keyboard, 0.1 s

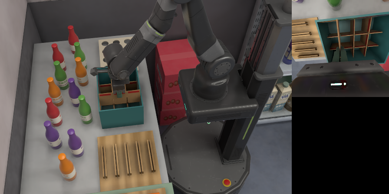R -114 1090 848, 0 100 0, -13 0 99, 2. Base. Camera 1238, 0 79 61, 100 0 0

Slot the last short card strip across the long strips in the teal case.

> f10 w1 x2
